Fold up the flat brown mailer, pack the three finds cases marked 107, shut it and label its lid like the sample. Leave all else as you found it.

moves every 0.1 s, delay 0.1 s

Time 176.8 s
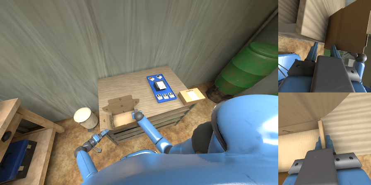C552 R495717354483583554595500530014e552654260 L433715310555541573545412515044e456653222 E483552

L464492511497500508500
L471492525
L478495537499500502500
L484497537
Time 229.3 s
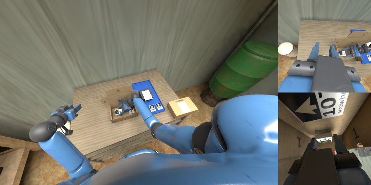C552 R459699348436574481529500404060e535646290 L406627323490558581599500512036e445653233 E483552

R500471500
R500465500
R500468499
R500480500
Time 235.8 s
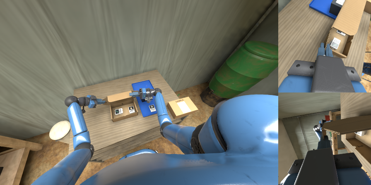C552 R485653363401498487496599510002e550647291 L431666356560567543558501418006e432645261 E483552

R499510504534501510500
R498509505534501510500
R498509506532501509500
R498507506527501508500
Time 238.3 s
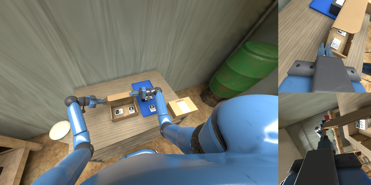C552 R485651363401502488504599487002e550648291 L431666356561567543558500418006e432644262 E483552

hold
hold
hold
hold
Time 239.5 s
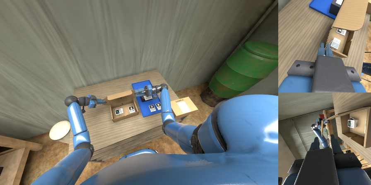C552 R498649365402514483513599506040e553646294 L431666356560567543558500418006e431644262 E483552

R511505504537489488500
R512507507538489489500
R512508509538489489500
R511507512537488489500
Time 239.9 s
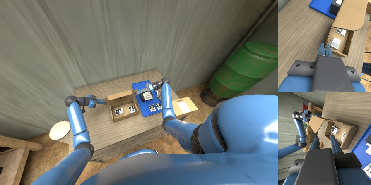C552 R503652367410541483524576561040e554644299 L431666356560567543558500418006e432644262 E483552

R508506515537487490500
R505505517536485491500
R502504518534484491500
R500503516529486492500
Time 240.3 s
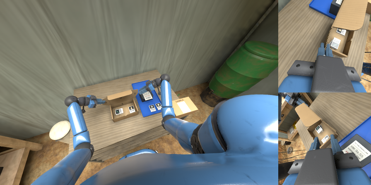C552 R506655374421561494514527595040e553643301 L431666356560567543558500418006e432644262 E483552

R499502512522489494500
R500500507512494497500
hold
hold
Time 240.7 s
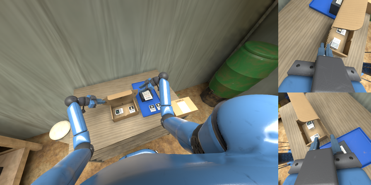C552 R506655379426567501501500600040e552642303 L431666356560567543558500418006e432644262 E483552

R500500499500500500500
hold
R499500501
R497502506500498500500
R495504510500496500500
R491509507500497500500
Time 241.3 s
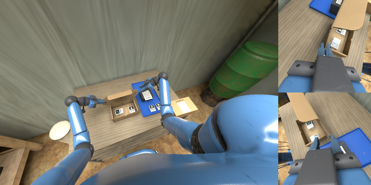C552 R505656380426567500500500600040e551641304 L431666356560567543558500418006e432644262 E483552

R486513501
R483515496500499500500
R484514494
R487512494
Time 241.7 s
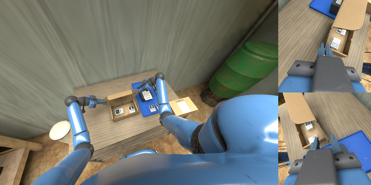C552 R500661381426567498497500600040e549640305 L431666356560567543558500418006e432644261 E483552

R490510495
R494505498
hold
R499501499
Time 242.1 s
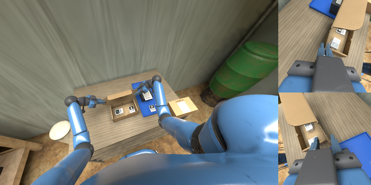C552 R496665380426567498497500600041e548642303 L431666356560567543558500418006e432644262 E483552

hold
R499501499499500500460
hold
hold
hold
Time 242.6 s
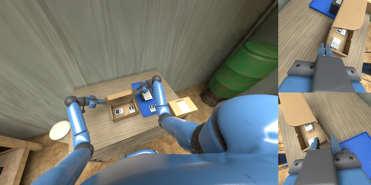C552 R495666380426567498497500600040e548642303 L431666356560567543558500418006e431644262 E483552

hold
hold
hold
hold
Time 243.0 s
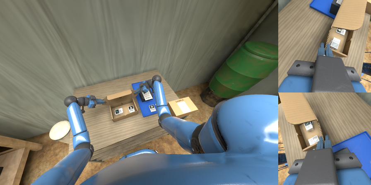C552 R496666380426567498497500600007e548642303 L430665356560567543558500419006e431644261 E483552

hold
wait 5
R498500494500506501500 L507500499500492500500
R498500489501513501500 L511500497501483500500
R496500487500521500500 L514500495501476500500
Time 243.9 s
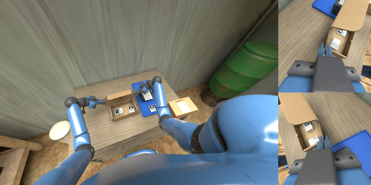C552 R496666378426567503504500600007e549643300 L431666355556567548565500424006e433645259 E483552

R494500488500527500500 L513500495500471500500
R494501489500532501500 L512500496500468499500
R493501490500535501500 L512501497501466499500
R493501491501536501500 L512501498501464500500
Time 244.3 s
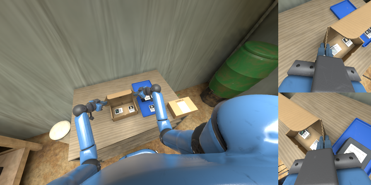C552 R495666374434567535547500589007e548650282 L435666353528567568592500462006e443652244 E483552

R493502492501536501500 L512501498501464500500
R493502492502535502500 L511501498503465500500
R493502492504533503500 L510501498505467500500
R495502492506527504500 L509502498507473501500
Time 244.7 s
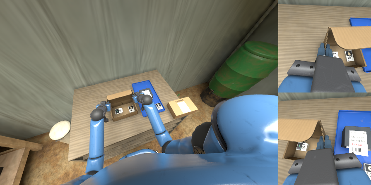C552 R492666371461564566586499552007e549653266 L440666352488565575599501515006e449653233 E483552

R497503492508520505500 L508502496509480502500
R500505491511513506500 L507504493513488503500
R502507488515507507500 L506506489517493504500
R504509487518503507500 L506509487519497506500
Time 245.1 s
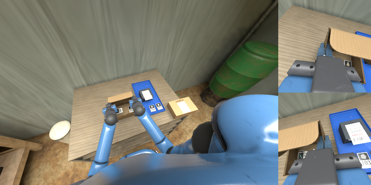C552 R491668366476550583596502527007e553653258 L443668349465551579591499541006e450653227 E483552

R505510487520501507500 L506510487520500507500
R504510489518500507500 L505510489518501506500
R502510491514500506500 L504509492514500505500
R501509493512500504500 L503509494512500505500
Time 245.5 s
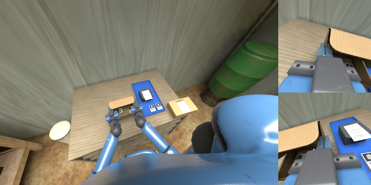C552 R493672362474523594596504526007e562653249 L445672344461523589591496541006e447653216 E483552

R502509494512500504500 L502508494512500505500
R503509494512500504500 L502509494512500504500
R502509494511500504500 L502508495512500503500
R501506496509500503500 L501505497509500503500
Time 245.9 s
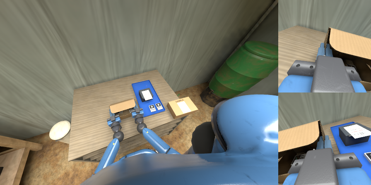C552 R494676359473504596596505527007e564652247 L446676341460504592591495540006e446653214 E483552

R500503498505499502500 L501502499505500502500
L501500500
hold
hold
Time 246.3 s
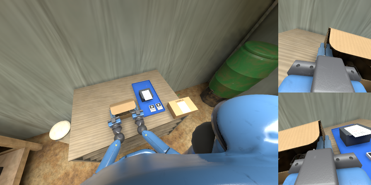C552 R494677358472497596596506528007e564652248 L446677341460497592592494540006e446653215 E483552

R500500500 L500499500500500500529
hold
hold
hold
hold
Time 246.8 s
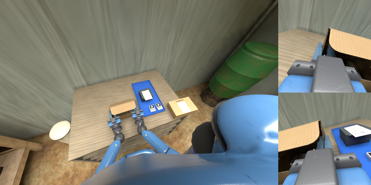C552 R494677358472497596596506528007e563652248 L446677341460497592592494540027e446653215 E483552

hold
L501501497
L505501487
L510501477
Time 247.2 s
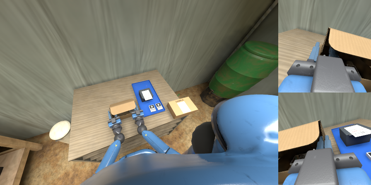C552 R494677358472497596596506528007e563652248 L447677339460497592591494540035e446653215 E483552

L514501468499501500500
L514500465497503501500
L509498471492508505500
L506490480490514507500
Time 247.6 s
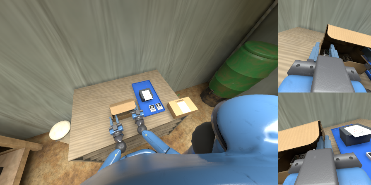C552 R494677358472497596596506528007e563652248 L453677326463500593593497536035e439651207 E483552

L511475489492521508500
L519462495497525509500
L526455500503526508500
L532454506506527505500
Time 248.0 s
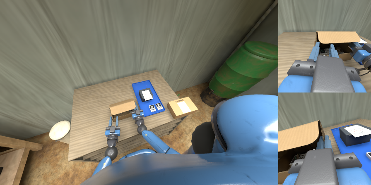C552 R494677358472497596596506528007e564652248 L459665321494506600599512505035e436645190 E483552

L539456514507529503500
L543463520505531502500
L541481526499530506500
L534500530493528511500
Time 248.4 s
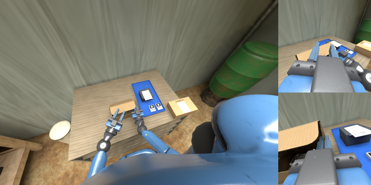C552 R494677358472497596596506528007e563652248 L476648328538499593591518463035e446646192 E483552

L523514532486525516500
L512521532481522519500
L502520528479519522500
L496514521480519523500
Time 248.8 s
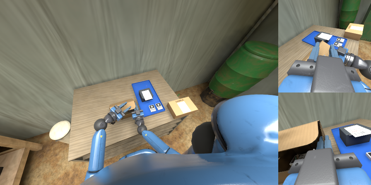C552 R494677358472497596596506528007e563652248 L485654341564530570565526429035e450653218 E483552

L494504511483519522500
L494499505487518519500
L496506503492512511500
L497513503497506505500
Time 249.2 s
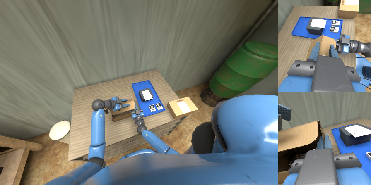C552 R494677358472497596596506528007e563652247 L482656346565563542536523410035e449651246 E483552

L498514503
L499511502
hold
L500502500
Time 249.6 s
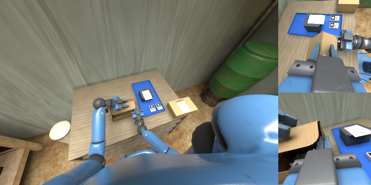C552 R494677358472497596596506528007e563652248 L481661347565565539533523408036e448651250 E483552

hold
hold
R500499500500500500540
R500499500500500500540
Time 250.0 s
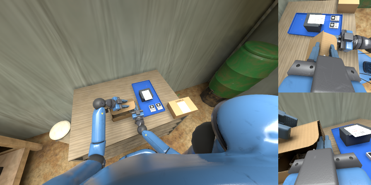C552 R494677358472497596596506528007e563652248 L481661347565565539533523408036e448651249 E483552

R500499500501500500540
R500499500501500500540 L500501500
R500500500500500500540
R500500500500501500537
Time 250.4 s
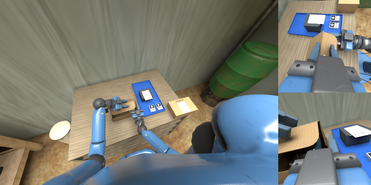C552 R494677358472496596596506528036e563652248 L481662347565565539533523408036e448651249 E483552

hold
hold
hold
hold
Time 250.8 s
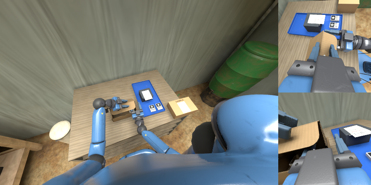C552 R494677358473496596596506528066e563652248 L481662347565565539533523408036e448651249 E483552

R501500497
R503501487
R508501477499500501500
R516502472497500502500
R525503476495500505500
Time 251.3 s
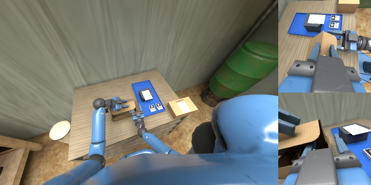C552 R496678352473497596596506527066e567651245 L481662347565565539533523408036e448651249 E483552

R537502488490501511500
R542496500486500516500
R531484507487496519500
R515474510491493519500
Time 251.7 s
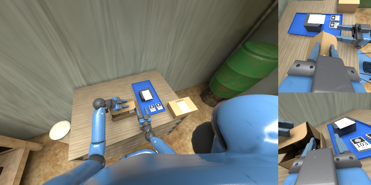C552 R511678346472507596593525525066e574647232 L481662347565565539533523408036e448651249 E483552

R500472513495491513500
R490473516498489508500
R486471518500488507500
R479472523501484504500
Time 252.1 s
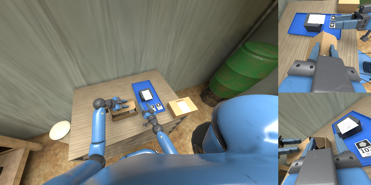C552 R513666352458509590582547533066e565646226 L481662348565565539533523408036e448651249 E483552

R470476530502479500500
R465486534500476496500
R462498536497475492500
R462510536494476490500
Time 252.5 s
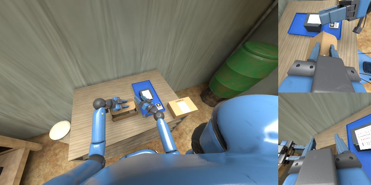C552 R503656363437506577570548553066e556652243 L481662348565565540533523408036e448651250 E483552

R463519535490478489500
R464527531486479488500
R465533526482479488500
R468534518478480487500
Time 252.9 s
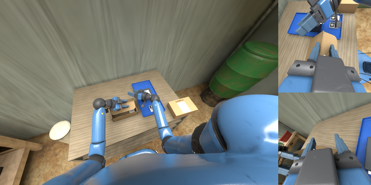C552 R484664380415528545553547571066e549652276 L481662347565565539533523408035e448651249 E483552

R472533509475482486500
R477531498474485487500
R482528487473487487500
R490522481478490489500
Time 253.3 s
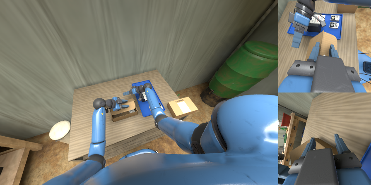C552 R471678384415553505544563564066e541640304 L481662347565565539533523408035e448651249 E483552

R498514480488494493500
R502508485495498497500
R502503493
hold
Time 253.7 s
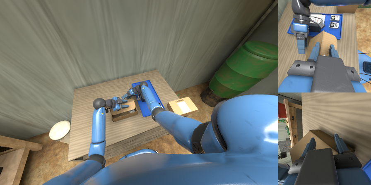C552 R469685377422561484545571554066e537635311 L481662347565565539533523408035e449651249 E483552

R500500500
hold
hold
R502501496499501500500
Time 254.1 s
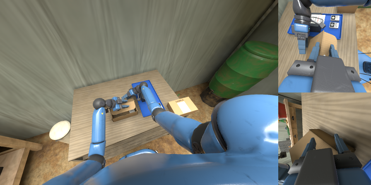C552 R469686377423561484545571553066e537635311 L481662347565565539533523408035e448651249 E483552

R503501493499502499500
R503501493 L500504500502501501500
R501501496 L500508500503501502500
R501501498501499501500 L500511500504501503500
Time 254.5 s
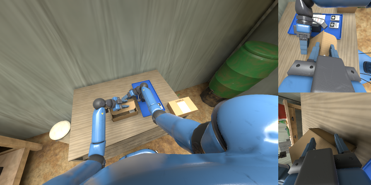C552 R470686375423562485547571552066e538638308 L481662348565565540532524408036e448651249 E483552

R501501498502498501500 L500512500505500504500
R501501498503498500500 L500514499506499506500
R500501498504497500500 L501515499507498508500
R500501497504496501500 L501515498508497509500
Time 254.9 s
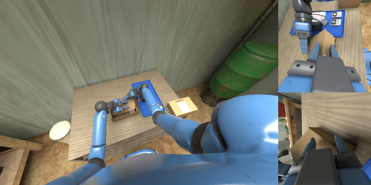C552 R470686374423562486545570556066e539638307 L481667347561566545530533411036e449652245 E483552

R501501497504496501500 L501515498509497510497
R501501498504496501500 L501515497508497510509
R501502498504496501500 L502514496508497509500
R501502498504497501500 L502512496509498507500
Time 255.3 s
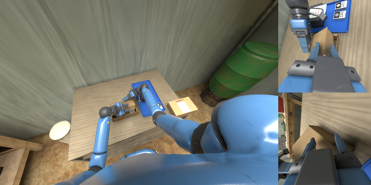C552 R470686373423562485541566563066e538639306 L482673346549567555528548417036e450653236 E483552

R500501498504497501500 L502511495509499504500
R500501498504497501500 L502510495508500503500
R501501498504497501500 L502509494508500503500
R501500498505496501500
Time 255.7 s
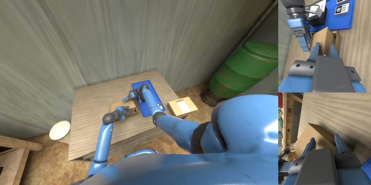C552 R471687372423562485536562569066e539639305 L483677344543563565526561425036e450653227 E483552

R501499498505496501500
hold
R500500500
hold
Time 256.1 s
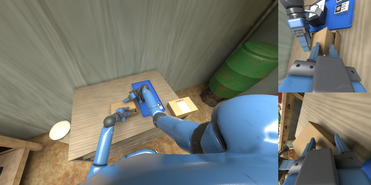C552 R471687371423561485532558575066e539640304 L483679343542561568525564427036e450653224 E483552

hold
L500500500500500500507
hold
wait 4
L500500500500500500497
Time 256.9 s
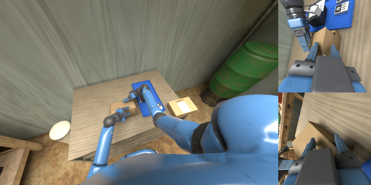C552 R471687372423561485532558575066e539640304 L483679343542561568525564427043e450653224 E483552

L500500500500500500490
L500500500501500500497
L500500500501500500490
L500501500500500500507
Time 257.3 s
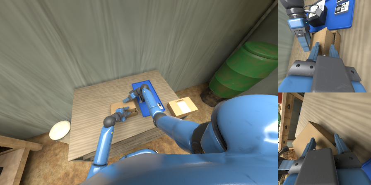C552 R471687371423561485532558575066e539640304 L483678343542560568525564428036e450653224 E483552

hold
hold
hold
L500500500
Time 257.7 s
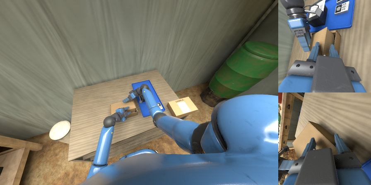C552 R471687372423561485532558575066e539640304 L483679343542560568525564428043e450653224 E483552

hold
L500499500
L502493495
L503487491
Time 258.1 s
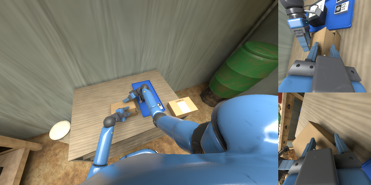C552 R471687372423561485532558575066e539640304 L483679342542560568525564427043e450653224 E483552

L501481490
L496478494
L486479506
L478482518
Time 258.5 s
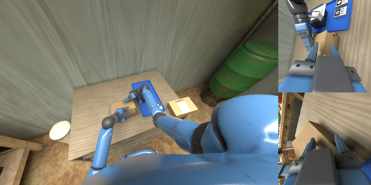C552 R471687372423561485532558575066e539640304 L483671339542560568525564428043e449653222 E483552

L477491524
L482502524
L490509515
L497513504
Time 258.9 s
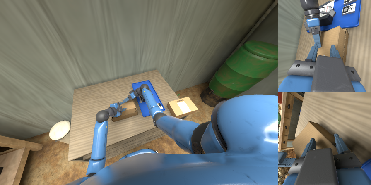C552 R471687371423561485532558575066e539640304 L474667348542560568525564428043e450653231 E483552

L501514497
R500498500 L502515495
R501494505 L502517495
R503489509 L501517496
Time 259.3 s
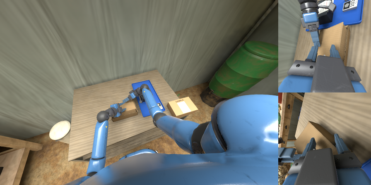C552 R471687372423561485532558575066e539640305 L473673349542560568525565428042e450653231 E483552

R508484510 L501516498
R514481509 L500514498
R518479508 L500511499
R518479506 L500509499
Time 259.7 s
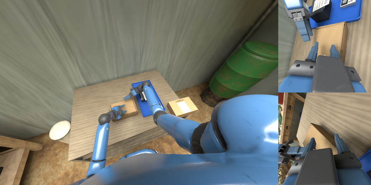C552 R475680376423562485532558575066e540638307 L474680347542560568525565428042e450653228 E483552

R516482504 L500506500
R512487503 L500504500
R506493502 L500503500
L500501500
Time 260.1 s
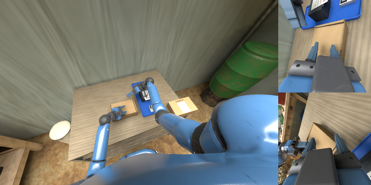C552 R481673378423562485532558575066e543638308 L473682347542560568525565428042e450653228 E483552

L500492500
L500482500
L500475500
L500476500
